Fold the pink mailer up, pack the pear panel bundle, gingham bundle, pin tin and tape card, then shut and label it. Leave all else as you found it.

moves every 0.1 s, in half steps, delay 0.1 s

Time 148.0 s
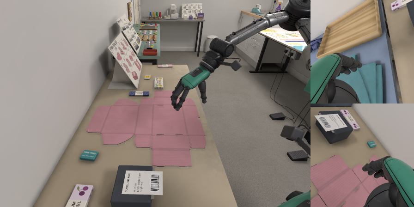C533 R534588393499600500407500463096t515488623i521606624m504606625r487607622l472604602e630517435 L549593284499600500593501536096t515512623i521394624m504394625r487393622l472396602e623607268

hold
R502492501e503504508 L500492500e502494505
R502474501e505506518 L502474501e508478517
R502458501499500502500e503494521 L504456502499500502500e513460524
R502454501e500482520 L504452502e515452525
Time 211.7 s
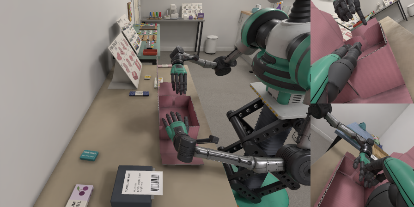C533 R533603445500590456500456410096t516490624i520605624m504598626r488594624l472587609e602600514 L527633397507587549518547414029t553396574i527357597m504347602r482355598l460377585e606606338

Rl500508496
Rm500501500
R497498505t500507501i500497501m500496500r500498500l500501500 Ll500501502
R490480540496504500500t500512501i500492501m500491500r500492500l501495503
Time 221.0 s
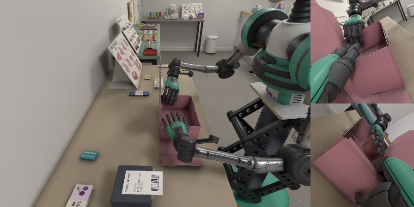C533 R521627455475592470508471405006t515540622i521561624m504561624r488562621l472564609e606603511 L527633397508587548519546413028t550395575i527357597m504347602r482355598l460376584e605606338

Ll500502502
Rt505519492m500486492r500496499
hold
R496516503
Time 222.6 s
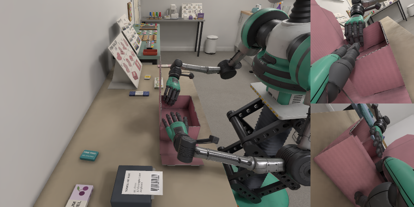C533 R520627455466588466512469406006t517540621i520562624m504560625r487561621l472564610e609604512 L527633397507587548519546413028t551395574i527357597m504347602r482355598l459377585e606606338

R506520507485492528500t499505499i500497500 Ll501501501
R506522507484492530500t498505499
R505526509486492529500i501495499m500498499 Lt502501501
R506528510490490522500t496507498 Ll500501502
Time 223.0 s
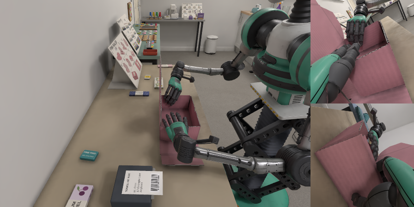C533 R520626454453578460519464409013t520536623i519567625m504560625r487561622l472563610e614605510 L527633397507587548519546413027t550394574i527357597m504347602r482355598l461377585e606606338

R506530510t496507498 Lt503502501
R504532506 Lt501501501l499501502
Ll499501501
Rt496508498 Ll499502502
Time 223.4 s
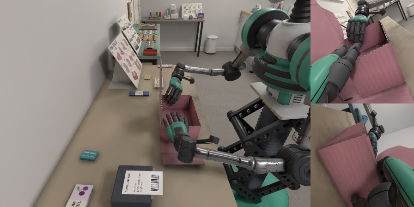C533 R520626455451576458522464409015t520534623i520567625m504561626r487561622l472563610e616606510 L527633397507587548518547413028t552395575i527357597m504347602r482355598l461377585e606606338

Ll500504504
Ll499500499
Lt499500500
Ll499496495
R504530506t497506499i501495500m500498499l501498500 Lt501500500l499497495
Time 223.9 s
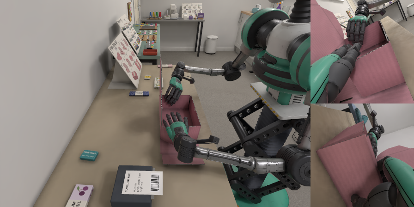C533 R520626455451576458522464409015t520534623i520567625m504561626r487561622l472563610e616606510 L527633397507587548518547413028t551395575i527357597m504347602r482355598l460380589e606606338

R505524504t499502500i500498500m500499500r500499500l500499500 Lt501500500l499497495
R504518502t500499500i500501500m500501500r500501500l500501500 Ll499497495
R504510502t500499500m500501500r500502500l500502500 Ll499497495
R504504502t500499500i501501500m500502500r500502500l500503500 Ll499498495
R502502501t500498500i501501500m500502499r500503500l500503500 Ll499498495
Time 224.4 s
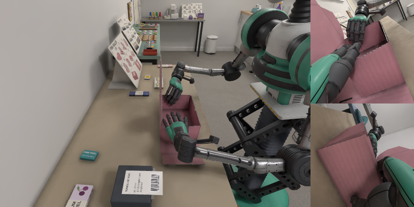C533 R520626455451576457523464410020t520532624i519570625m504563626r487563622l472564610e616606510 L527633397507587548518546413028t552395574i527357597m504347602r482355598l460378586e606606338

R502504501t499494500i501505500m500506499r500507500l500507500 Ll500499495
R502504501t496489500i501509500m500510498r500510500l501510500 Ll500498495
R500502500499500502500t495489500i501510500m500510498r500509500l501510499 Lt501501500
R499490497505504494500t496494500i501508500m500508498 Ll500500498
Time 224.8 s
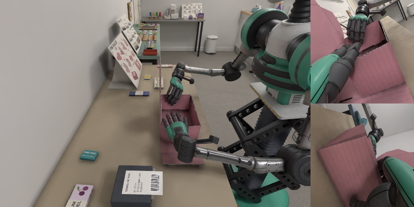C533 R520625455449574455525463410033t519525624i520576625m504571626r487570622l472571610e617606510 L527633397507587548519546413028t551395574i527357597m504347602r482355598l460376583e606606338

R498474495512508484500m500504499 Lt501501500l499499498
R500448496521510479500i501501500m500498501 Ll499500499
R502428496525512479500 Ll499500500
R501416498526514481500i501498500m500496501
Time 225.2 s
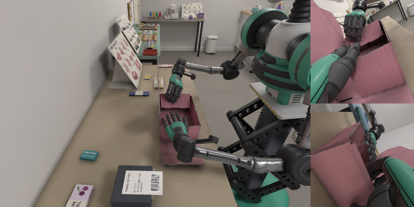C533 R521619454455582465517469406047t515519624i521584625m504578624r487575622l473577609e613604513 L527633397507587548519546413028t551395574i527357597m504347602r482355598l459375579e606606338

R502422496524512482500t499500500i500498500m500499500 Ll500500502
R501450498516508490500i499495500m500499500 Ll500500502
Rt500499500i499495500 Ll501501503
R500500500501500498500i500495500
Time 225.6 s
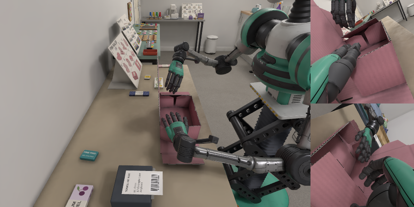C533 R521605454462591483506484401045t515519624i521582625m504575625r487575622l473577609e603598517 L527633397507587548519546413028t551395574i527357597m504347602r482355598l459375581e606606338

Ri500495500
Rt501508499i500497500m500498500 Ll500501502
R498500499498500499500t501514498i500495499m500497499 Ll500501502
R496492503490504489500t500507499i500499500m500500499r501503500l500502500 Ll500501503
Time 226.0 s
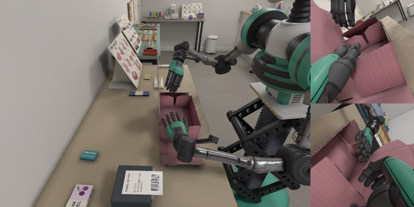C533 R522604455463591483506484401038t515522624i521575625m504573625r487575622l473577609e603598517 L527633397507587548519546413028t551395574i527357597m504347602r482355598l460376583e606606338

R495482506482508478500t499492501i500506500m500507500r501507500l500506501 Ll500502503
R495478506478508472500t499482502i500511501m500512501r500509500l500509500 Ll500503504
R495478506478508472500t500484501r500507500
R494482508478510472500 Ll500501501
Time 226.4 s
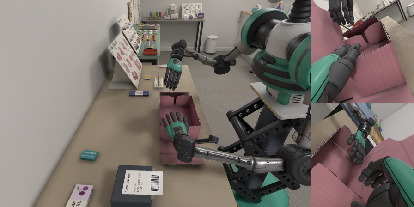C533 R522601455474593474499473404045t515519624i521580625m504579625r488581622l472583610e601598516 L527633397507587548519546413028t551395574i527357597m504347602r482355598l460377585e606606338

R495482511477510474500t500496500 Ll500501501
R495488520476508480500
R496498531473504487500
R498510546469502496500 Ll499500500
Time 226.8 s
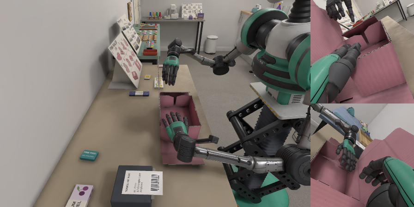C533 R521597458489591459486458410060t515509625i521584626m504584625r488584622l473586609e600599515 L527633397507587548519546413028t551395574i527357597m504347602r482355598l461378586e606606338

R500518555466502502500
R501520560464500505500
R501524560464500505500 Lt501500501l499500500
R499532553469500505500 Ll500500499
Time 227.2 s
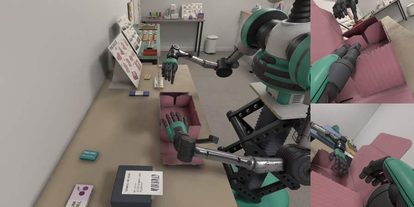C533 R522599468488577438486437424060t515509625i521584626m504584625r488585622l473586609e606602513 L527633397507587548519546413028t551395574i527357597m504347602r482355598l460377586e606606338

R501544540471500504500 Lt499500501l500501500
R500564518479500503500 Ll500500499
R499576497483500503500 Lt499500500l500501501
R499554473486498502500 Lt499500500l500499500
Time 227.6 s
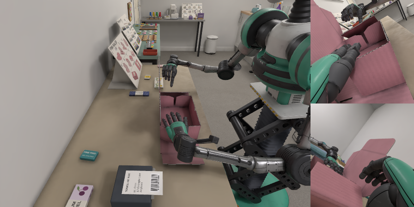C533 R522610476485560422489420441060t515509625i521584626m504584625r488585622l473586609e608605508 L527633397507587548519546413028t550395574i527357597m504347602r482355598l460377584e606606338

R498522457488498503500 Ll500499500
R494494446490498502500 Ll500501501
R492478443493494501500 Lt499500500
R488474446502490501500
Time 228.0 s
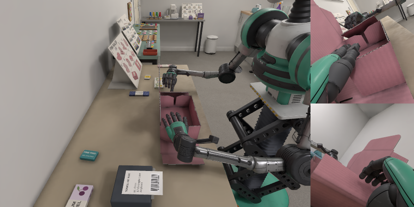C533 R522614468485553417491415448060t515509625i521584626m504584625r488585622l473586609e608607503 L527633397507587548518546413027t549394574i527357597m504347602r482355598l460376584e606606338

R488480450510488502500
R494488457519490507500 Ll500501501
R500496462528490511500 Ll500501502
R503500470533494514500
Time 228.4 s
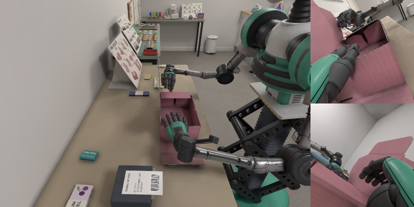C533 R520610458490558419497419442060t515509625i521584626m504584625r488585622l473586609e604607501 L527633397507587548519546413027t548394574i527357597m504347602r482355598l460378585e606606338

R503504475533496514500 Ll500500501
R503508479533496514500t500501500
R502510481533498514500 Ll500501501
R503514484532502513500t500502499 Ll500503503
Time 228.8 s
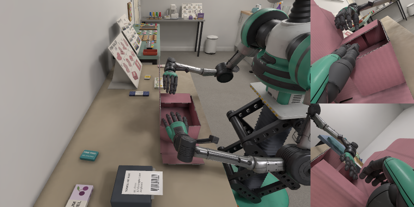C533 R521611453486575436507436423061t515509625i521584626m504584625r488585622l473586609e603605504 L527633397507587548518546413027t548394574i527357597m504347602r482355598l460377586e606606338

R504520486532504513500
R501528487528506511500 Ll500500499
R499532488525506507500
R499538488522506504500 Ll499498497
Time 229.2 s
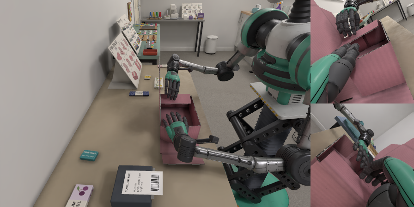C533 R522616451478587456510457410060t515509624i521584626m504584625r488585622l473586609e605605507 L527633397507587548518546413027t548394574i527357597m504347602r482355598l461379588e606606338

R498540490520504500500t500501501 Ll499499499
R498526495513502500500
R498510499504502500500
hold
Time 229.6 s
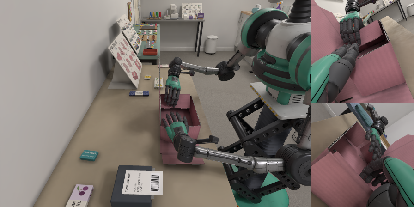C533 R521623449475592469508470405060t515509624i521584626m504584625r488585622l473586609e605605507 L527633397507587548519546413027t548394574i527357597m504347602r482355598l460377585e606606338

Ll500499500
hold
R499500497499500502500t501500500m500497500r500497500l500497500
R503498499494498513500m500495500r500495500l500494500 Ll500501501
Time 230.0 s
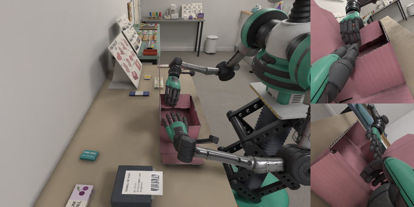C533 R521623449475592469507470405060t515509625i521584626m504584625r488585622l473586609e606605507 L527633397507587548518546413027t548394574i527357597m504347602r482355598l460376584e606606338

R505496503491494524500m500495500
R507494503488494530500t500501500m500495500r500495500l500495500
R508494502487494532500t500501500m500495500r500495500l500495500
R508494502487494532500t500501500m500495500r500495500l500494500 Ll499501501
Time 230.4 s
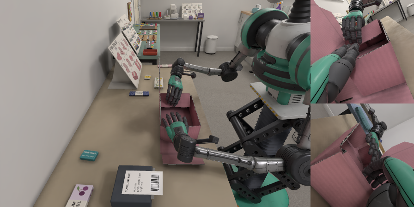C533 R522622450463585463515466407060t515507624i521585626m504579625r488579622l473580609e612606508 L527633397507587548519546413027t548394574i527357597m504347602r482355598l460376584e606606338

R507494503486494529500m500495500r500495500l500495500
R502498505492496516500m500495500r500494500l500495500
R497502507m500495500r500494500l500495500 Ll500501501
R494504508500500500500t500508500i500497500m500498499r500501500l500502500
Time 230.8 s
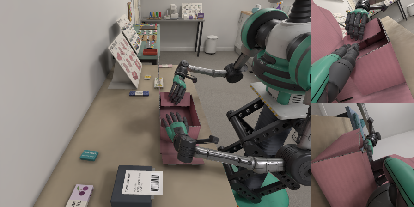C533 R523621450449573455525463411058t516506624i521585626m504573626r488573622l473573609e619608507 L527633397507587548519546413027t548394574i527357597m504347602r482355598l460377585e606606338

R496506509t500521498i500490499m500496498 Lt500500501
R496506509t501528496i500486499m500494498
R497504507m500493498 Lt500500501
R497502505t502524495i500483498m500486497r500496500l500496500
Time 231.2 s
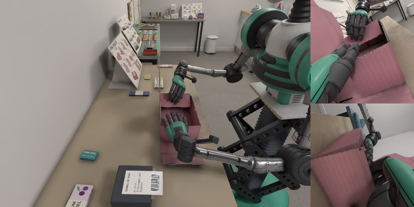C533 R523621452449573455525463411044t515516624i521580625m504571625r488573622l473575609e618608507 L527633397507587548518546413027t549394574i527357597m504347602r482355598l460377585e606606338

R498504504t502517496i499486497m500485496r500490500l500491500 Lt501501501
R496504503t502516496i499488497m501485497r500489500l500490500 Lt502501501
R496502503t503517495i500492498m501488497r500491500l500491500 Lt503502500l501500500
R496502503t503519494i500495499m501490498r500494499l500494500
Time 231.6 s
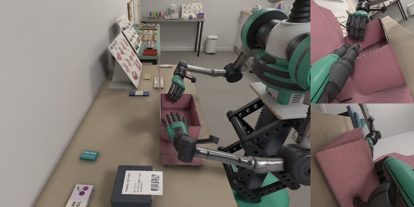C533 R522622454448573455525463411014t515531622i520562622m504558623r488565622l472567609e618607508 L527633397507587548519546413027t549394575i527357597m504347602r482355598l460377585e606606338

R497502505t502520493i500495500m500490497r500495500l500495500 Lt503501500
R497502505t502516495i500497500m500490497r500496500l500496500
R497502505t502517494i500495500m500488496r500496500l500496500 Ll499501501
R497502505t503521492i500493498m500487495l501498500
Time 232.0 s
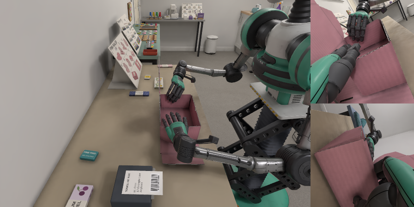C533 R522623454449573456525463410010t515533622i520560623m504556625r488558622l472561609e618607508 L527633397507587548519546413028t551395575i527357597m504347602r482355598l461377585e606606338

R498504504t503525490i500492498m500487494r500495498l501498499
R501506503t503526489i500492497r501495498l501497499 Lt499500500
R501506503t504529488i500490497m502484493
Rl501498500 Lt501501500
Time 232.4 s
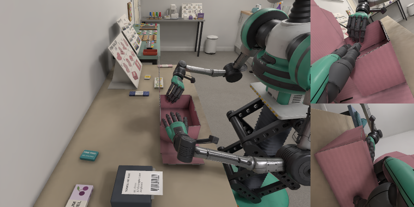C533 R522623455449573456525463410008t515533623i521557623m503555625r487556622l472560609e618607508 L527633397507587548518546413028t552395575i527357597m504347602r482355598l460377585e606606338

Rr500496498 Lt502501500
Rl501497499 Lt502500499
Lt501500499l500501501
R498508504t504526489i499494498m503489494
R498510504t503522492i500497499m503490495r501497499 Ll499501502
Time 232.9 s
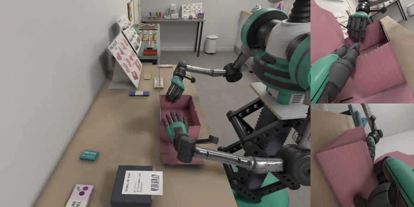C533 R522623455449574456525464410007t515533623i521556623m502553626r487555621l472559609e618607508 L527633397507587548518546413028t550395574i527357597m504347602r482355598l460378585e606606338

R496514503t503518494i500499500m502491496r501498499l501498500 Ll499500501
R495516502t503515496i500500501r500498499 Lt503501501
R493520501t502513496 Lt502500501l500502503
R493522501t502511497m501489495r500498499 Lt502501501l501503504
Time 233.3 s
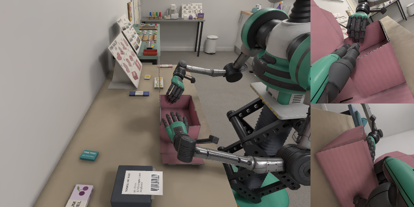C533 R522623455448573456525464410008t515533623i521559624m503554626r488556622l472560610e618607508 L527633397507587548518546413028t550394574i527357597m504347602r482355598l460377586e605606338

R495526502i500495498m501493497 Ll500501500
R495528502t501511497 Ll501502502
R495530502i500495499 Lt499500500l499498497
Rt502510498m501494498r500499500 Lt499499500
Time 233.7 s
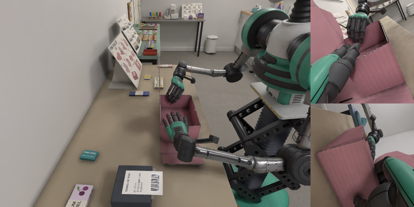C533 R521624455448573456525464410008t514533623i520560624m503554626r487556621l472560610e618607508 L527633397507588548518546413028t550395574i527357597m504347602r482355598l461380589e605606338

Rt502509498 Ll499496494
Ll499497495
Ri501495498r500498499 Lt502501500l499498495
Lt501501500
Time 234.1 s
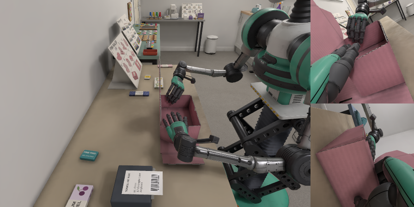C533 R522624455448573456524464410009t514533623i520562625m504553626r487556622l472560610e618607508 L527633397507588548518546413027t550394574i527357597m504347602r482355598l460378587e605606338

Lt502501500l500501500
Ll500500498
Lt502501500
Ll500500499
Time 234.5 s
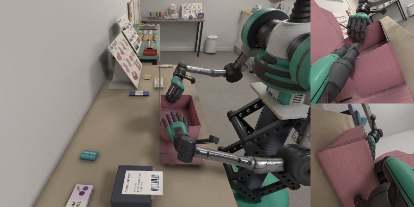C533 R522624455448574456524464410008t514534623i521561624m504553626r487556621l472561610e618607508 L527633397507587548519546413027t550394574i527357597m504347602r482355598l460377584e605606338

R494528499
R493528497
R494530495 Ll500500501
R494530493 Lt501500501
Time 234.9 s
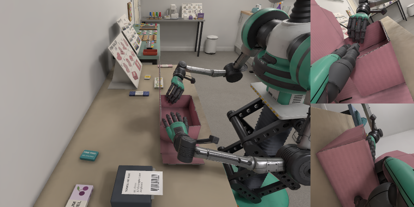C533 R521624455448574456524464410008t514534623i521561624m504553626r487556621l472561610e618607508 L527633397508587548519546413027t549394574i527357597m504347602r482355598l460377582e605606338

Ll500500502
Lt500500501
Lt502502501
Lt501501500
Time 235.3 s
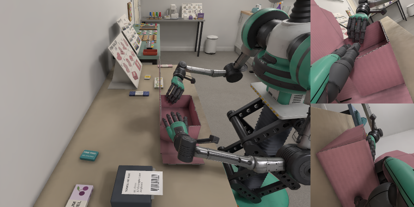C533 R522624455448573456524464410008t513534623i521561624m504553626r487556621l472561610e618607508 L527633398507587548519546413027t551394574i527357597m504347602r482355598l460376583e606606338

Lt503502500l501501502
hold
Ll500502502
Ll500501501
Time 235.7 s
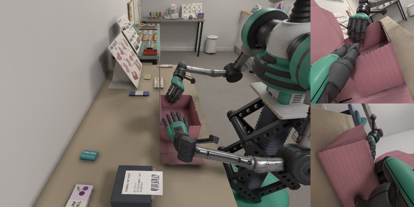C533 R522624455448573456524463410008t513533623i521561624m504553626r487556621l472561610e618607508 L527633397508587548519546413028t550395574i527357597m504347602r482355598l461377585e605606338

Lt502501501
Lt503501501
R493530492 Lt502500501
Lt501500500l499501501
R494532490 Lt499500500
